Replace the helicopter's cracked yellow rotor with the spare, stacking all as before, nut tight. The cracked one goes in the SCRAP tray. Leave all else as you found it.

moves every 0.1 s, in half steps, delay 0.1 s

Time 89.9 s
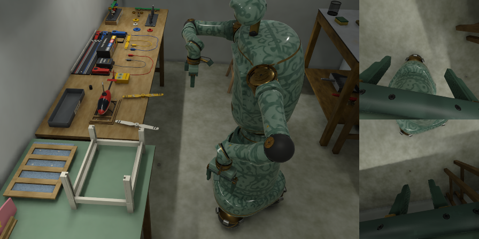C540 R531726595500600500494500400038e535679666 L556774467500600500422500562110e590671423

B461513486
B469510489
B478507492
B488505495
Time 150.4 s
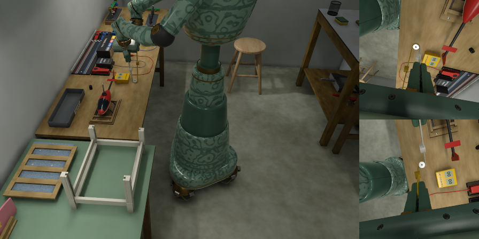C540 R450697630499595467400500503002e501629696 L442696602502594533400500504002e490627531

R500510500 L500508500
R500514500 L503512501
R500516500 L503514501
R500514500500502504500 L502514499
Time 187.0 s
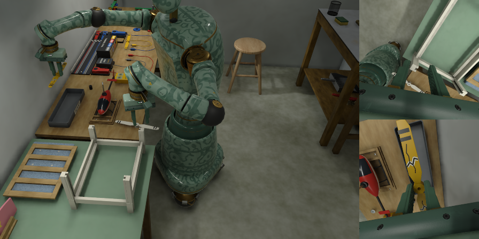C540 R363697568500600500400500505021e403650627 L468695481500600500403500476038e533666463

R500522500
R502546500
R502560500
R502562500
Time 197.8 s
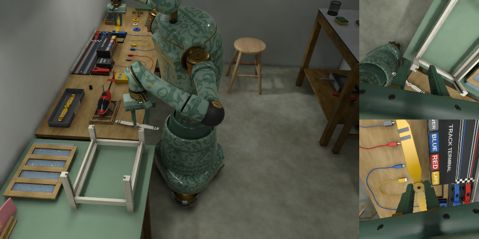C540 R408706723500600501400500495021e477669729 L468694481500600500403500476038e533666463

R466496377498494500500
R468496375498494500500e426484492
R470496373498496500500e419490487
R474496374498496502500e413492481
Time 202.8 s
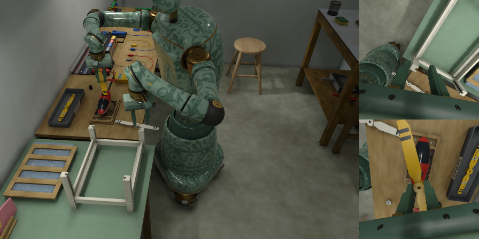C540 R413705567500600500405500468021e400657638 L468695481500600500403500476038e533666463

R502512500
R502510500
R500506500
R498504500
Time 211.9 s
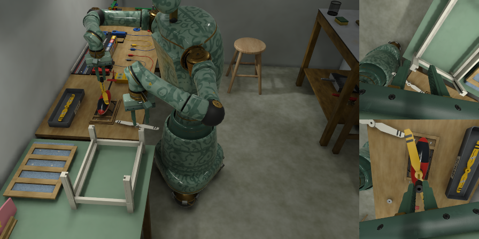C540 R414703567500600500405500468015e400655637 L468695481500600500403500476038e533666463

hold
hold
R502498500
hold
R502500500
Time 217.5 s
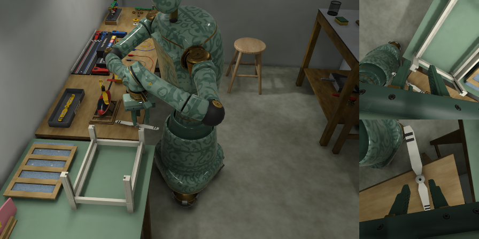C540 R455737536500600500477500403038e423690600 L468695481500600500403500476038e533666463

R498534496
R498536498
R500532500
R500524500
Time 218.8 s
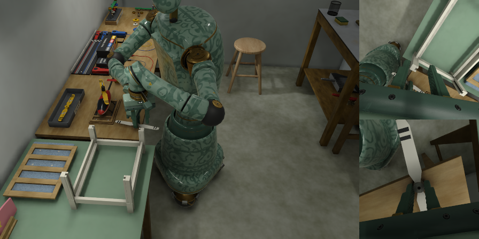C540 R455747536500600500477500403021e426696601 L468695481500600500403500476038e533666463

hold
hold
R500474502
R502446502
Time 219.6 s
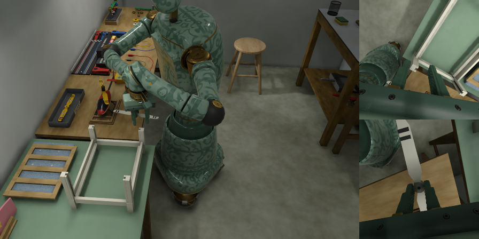C540 R455725536500600499478499403021e421680598 L468695481500600500403500476038e533666463

R496396506502498500500e488418495
R487400511502494500500
R466420527500484500500
R440444545500474500500
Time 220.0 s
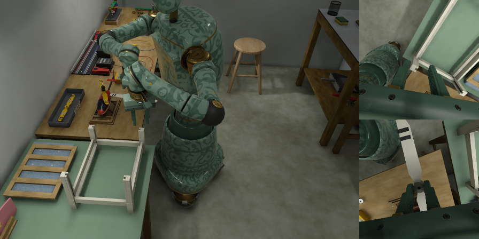C540 R451703539500600500484500401021e417664600 L468695481500600500403500476038e533666463

R417470562500464500500
R404492573500458500500
R397502578502456500500
R398502576502456502500e458510593
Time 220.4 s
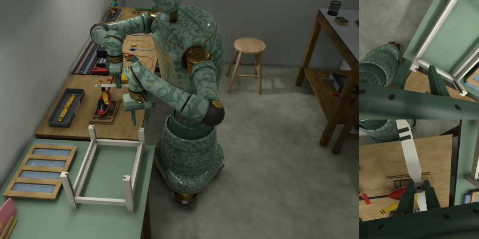C540 R431699554501600499514499401021e406666618 L468695481500600500403500476038e533666463

R408502569502460502500e469502584
R423504558502466502500e478502572
R451514538502478500500e486506549
R472522522500488500500e494512528
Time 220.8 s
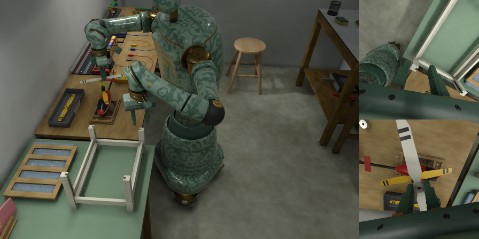C540 R415701566501600500538500407021e401667633 L468695481500600500403500476038e533666463

R487514509e499512510
R498504504e500506502
hold
hold
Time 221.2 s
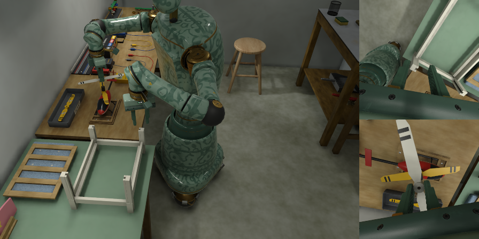C540 R413703567500600500540500408021e400668635 L468695481500600500403500476038e533666463

R502506498
R504512498
R502514498
R502512500
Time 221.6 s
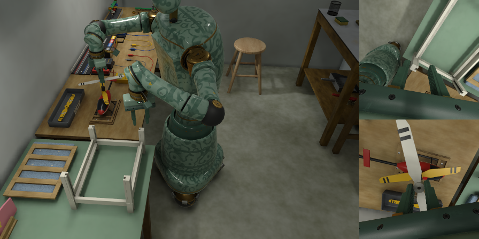C540 R414705567500600500540500408021e400670635 L468695481500600500403500476038e533666463

hold
hold
hold
R500504500
R500508500
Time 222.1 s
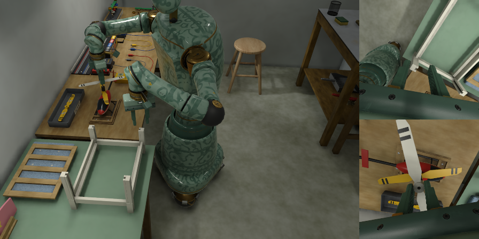C540 R414706567500600500540500408021e401671635 L468695481500600500403500476038e533666463

R502510502
R502510504
R502508500
R502504496
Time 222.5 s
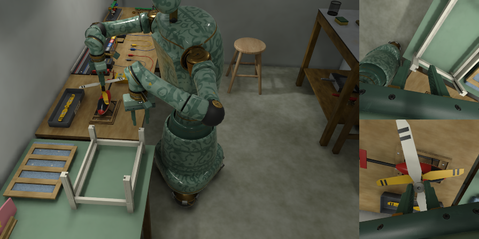C540 R414708567500600500540500408021e401673635 L468694481500600500403500476038e533666463

R500504500
R500502504
hold
R502500500
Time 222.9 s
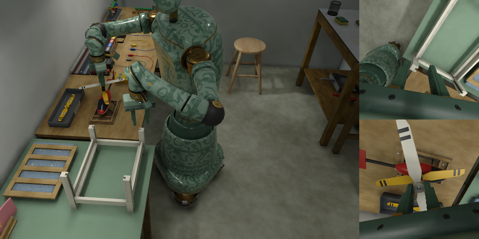C540 R414709567500600500540500408021e401674635 L468695481500600500403500476038e533666463

hold
hold
hold
R500508500
R500514500
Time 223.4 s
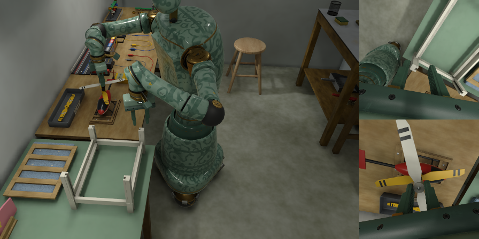C540 R414709567500600500540500408021e401674635 L468695481500600500403500476038e533666463

R502510500
hold
hold
hold
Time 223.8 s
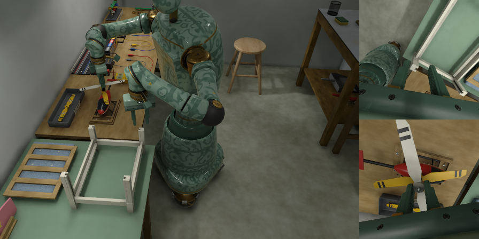C540 R414711567500600500540500408021e401675635 L468695481500600500403500476038e533666463

R500502500500500500517 L494500524500490500500
R500498500 L486500551500478500500e474482498
R502478500 L476500578500466500500e454476498
R502454502 L470500596500458502500e436478501
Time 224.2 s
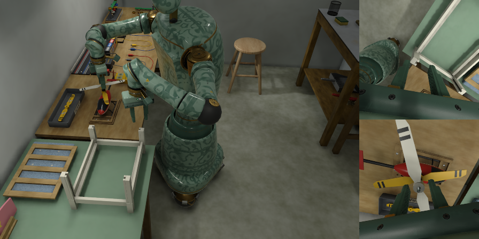C540 R414709567500600500540500408038e401673635 L465695492500600500408500461038e527663462

R497442508 L467502606500454502500
R493442517500506500500 L467502612502452502500
R485460543500514500500 L465502614502450502500
R474480568500522500500 L465500614502450500500
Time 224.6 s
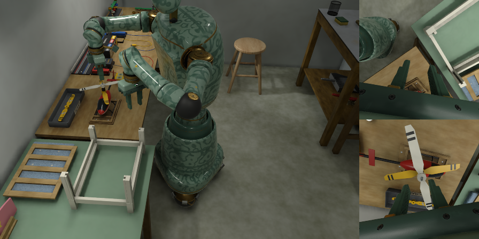C540 R412698571500600500535500406038e399663640 L457696515500600499428499430038e507658465

R463490591500530500500e494492594 L465500616502450500500
R457494607500536500500e501496608 L465502614502450502500
R455496613502538500500e509494615 L467502614502452502500
R455496615502540500500e519494614 L467500616502452502500
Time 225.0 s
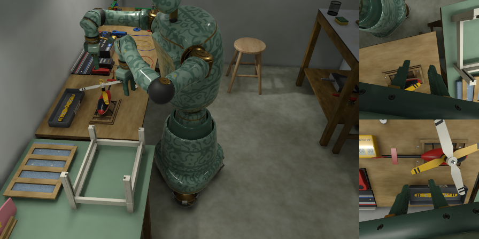C540 R403697594499600499510500400038e400662663 L450696540500600499459499409038e484649477

R455496615502538498500 L465500614502450502500
R455494615502538500500 L465500614504450502500e421474590
R455494613502538500500 L465502614504450502500
R455496613500538500500 L465502614504452502500
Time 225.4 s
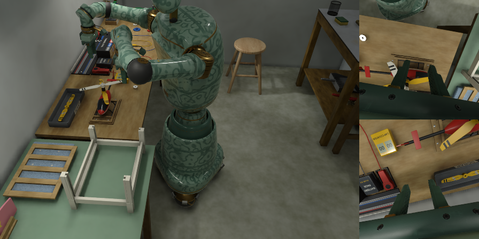C540 R393696619500600500480500402038e407661686 L442697565500600499497499400038e466642497

R455496613500538500500 L467500610502454502500e448484598
R457494613502538500500 L470500602502456500500e456494597
R459494605502536500500 L475500580502466500500
R464496593502532500500 L484500555502476502500
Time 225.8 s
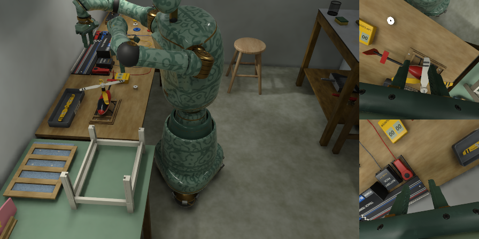C540 R383695643500600499453500412038e418661703 L436697587501600499528498404038e457638518

R472496572502526500500 L492500529504488502500
R480498547502516500500
R490498523502508502500
hold
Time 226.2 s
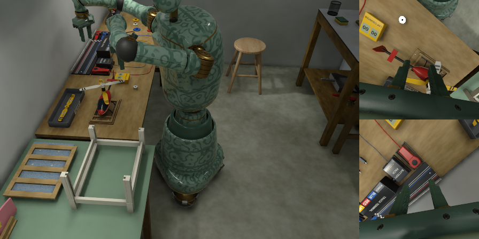C540 R378694655500600500441500419038e423661707 L435697590500600500533500406038e456637521

R502498500500500500500 L502498500500500500500
hold
hold
hold
hold
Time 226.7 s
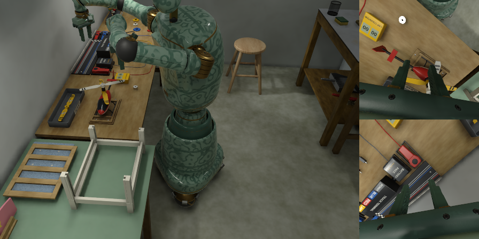C540 R379694655500600500441500419038e423661707 L435697590500600500533500406038e456637521

hold
R500500498
hold
R502498498
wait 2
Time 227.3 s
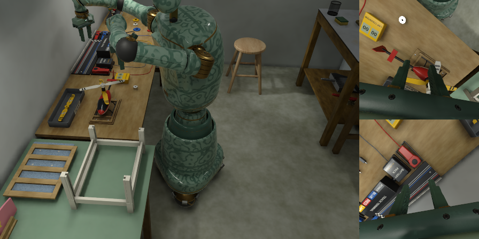C540 R379694655500600500441500419038e423661707 L435697590500600500533500406038e456637521

B497498496
B487494483
B476490468
B468487459
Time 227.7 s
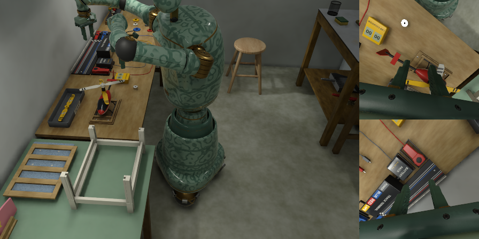C540 R385695666500600501437501423038e432661717 L438697599500600500528500404038e456637529

B468486459
B474489466
R498500496 B486494481
hold
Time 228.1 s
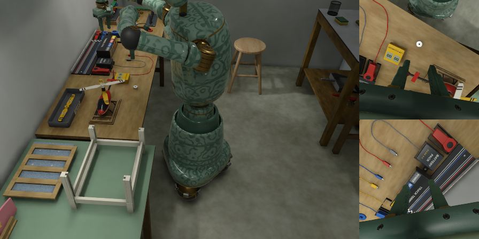C540 R401694690500600500429500429038e452661734 L447697618500600500519500402038e457637545

hold
hold
hold
hold
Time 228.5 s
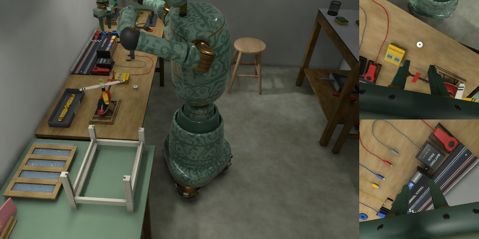C540 R400694689500600500429500429038e452661734 L446697617500600500519500402038e457637545

hold
L500502498
L502518500
L502540500
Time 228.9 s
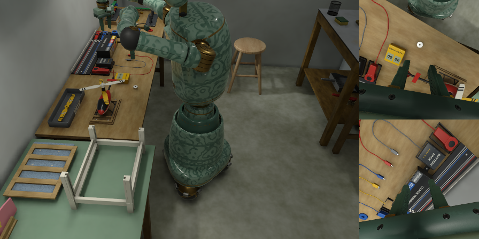C540 R400694689500600500429500429038e452661734 L446699617500600500519500402038e456638545

L500564500
L500580500
L502588500
L502590500e488568501
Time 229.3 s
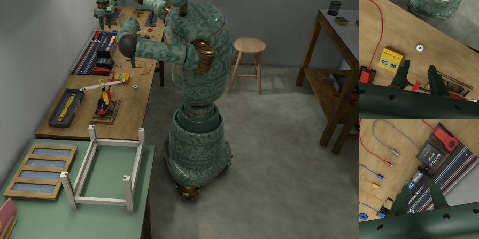C540 R400694689500600500429500429038e452661734 L446716617500600500519500402038e453649545

L502588500e490570501
L502582498
L502564500
L500542500
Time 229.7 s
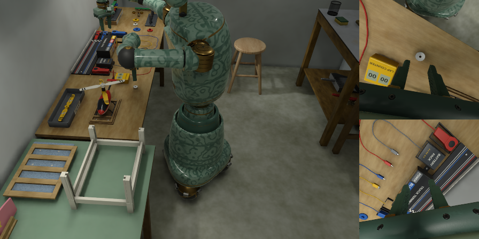C540 R400694689500600500429500429038e451661734 L446734617500600500519500402038e452662546

L500520500
hold
L502500500
hold
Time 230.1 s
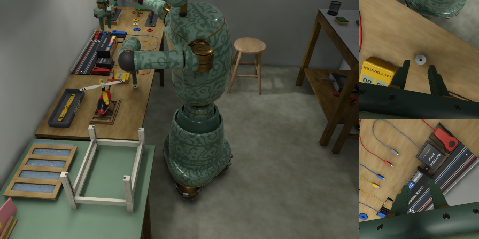C540 R400694689500600500429500429038e452661734 L446737617500600500519500402038e452664546

L502502498
L502516496
L504530494
L504534496
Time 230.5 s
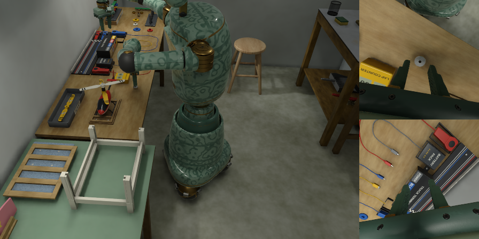C540 R400694689500600500429500429038e452661734 L446740616500600500519500402038e452666546

L502532500
L502526500
L502518500
L500508500
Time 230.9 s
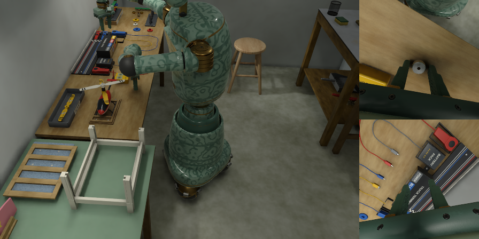C540 R400694689500600500429500429038e451661734 L446746616500600500519500402038e452671546

hold
hold
L502498500500500500482
hold
hold
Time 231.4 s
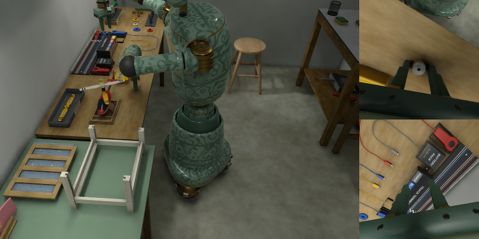C540 R400694689500600500429500429038e451661734 L446747616500600500519500402026e452671546

hold
hold
L500500500500500500493
L500500500500500500504
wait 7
L502476500
L500448500
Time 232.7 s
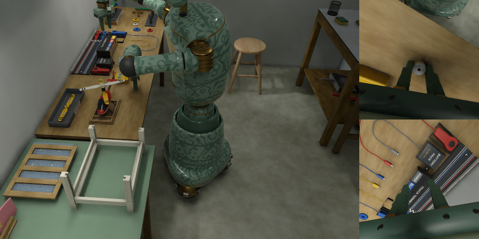C540 R400694689500600500429500429038e451661734 L446745616500600500519500402026e452669546

L500422500
L500406500e501440492
L500398500
L500396498
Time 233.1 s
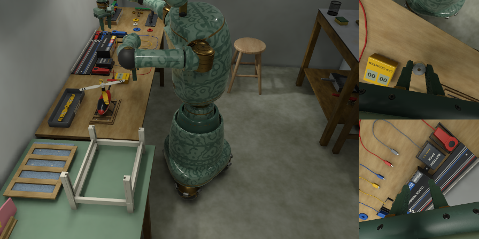C540 R400694689500600500429500429038e451661734 L446725616500600500519500402026e453656544

L500396498
L498400494500496500500
L486412479500484500500e519444479
L473428458500472498500
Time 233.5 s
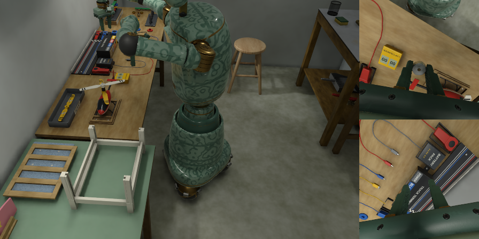C540 R400694689500600500429500429038e452661734 L445703614500600500524500403026e456640541

L457456433500456498500
L444482412500442500500
L435496402498434500500
L435504398498430500500
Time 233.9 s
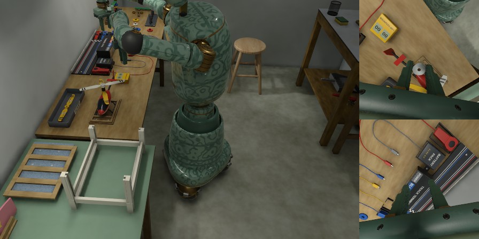C540 R400694689500600500429500429038e452661734 L433697596501600501561500421026e461635529

L435504398498430502500
L437504400498434502500
L444504412500442500500e514508467
L455506429500452500500e508514475
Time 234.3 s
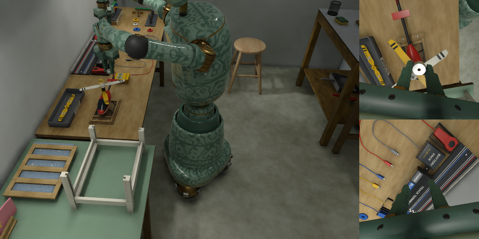C540 R400694689500600500429500429038e452661734 L418698574501600501592500461026e466635519

L471518456498468500500e501514488
L486524479498484502500e498510496
L496516494
hold
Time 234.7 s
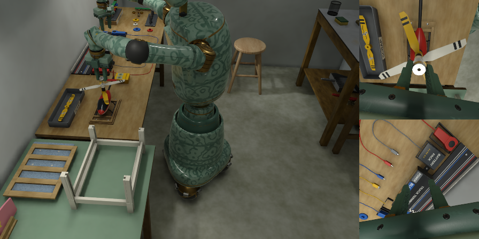C540 R400694689500600500429500429038e452661734 L414702568500600500597500476026e466637517

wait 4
L502498502
hold
hold
hold
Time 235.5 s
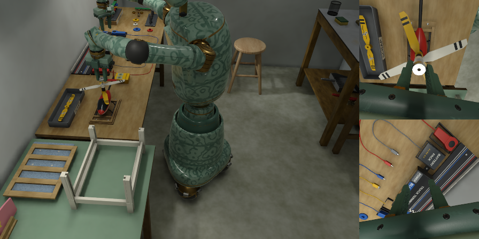C540 R400694689500600500429500429038e452661734 L414702568500600500597500476026e466637517

L500506500
L500512498
L500512498
L502508500
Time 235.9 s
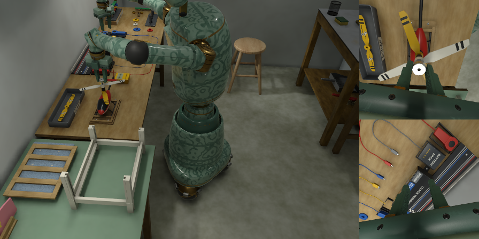C540 R400694689500600500429500429038e452661734 L414704568500600500597500476026e466638517

L502504500
hold
hold
hold
L502504500
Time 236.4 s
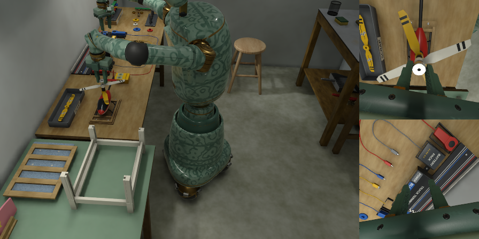C540 R400694689500600500429500429038e452661734 L414705568500600500597500476026e465639517

L502508502
hold
L502502500
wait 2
L502502500500504498500
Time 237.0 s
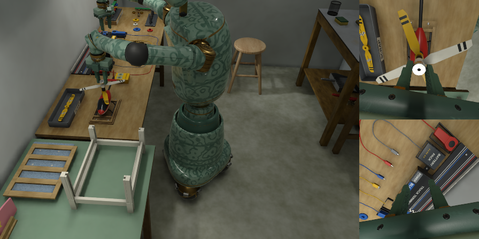C540 R400694689500600500429500429038e452661734 L414706568500600500597500476026e465639517

L502502500500524498500
L502500500500548500500
L502500500500576500500
L500502500500598500500
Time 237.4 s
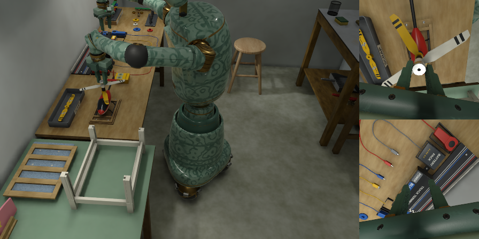C540 R400694689500600500429500429038e452661734 L414706568500600500582500443026e465643516

L500500500500606498500
L500500500500608498500
L502500500500608500500
L502500500500608500500
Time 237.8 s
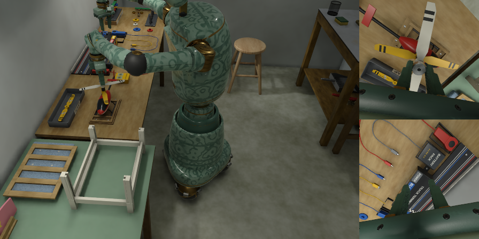C540 R400694689500600500429500429038e452661734 L414706567500600500514500401026e464651514

L502500502500608498500
L500502502500608498500
L502502502500608498500
L502500500500608500500
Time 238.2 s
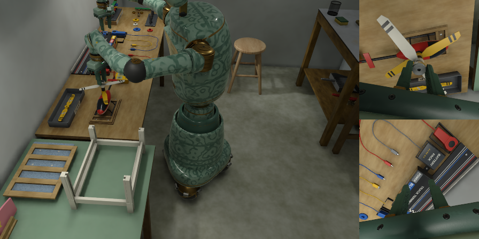C540 R400694689500600500429500429038e452661734 L414706567500600500436500423026e463658514

L502500502500606500500
L502500502500606498500
L502500502500608498500
L502500502500608498500
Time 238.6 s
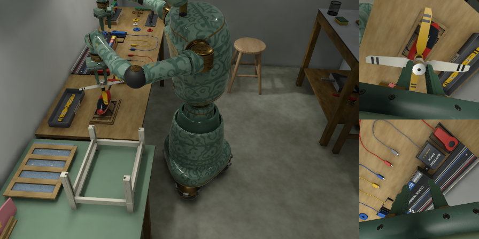C540 R400694689500600500429500429038e452661734 L414706568500600500400500495026e462665515

L502500500500608498500
L502500500500608498500
L502500502500608498500
L502500502500608498500
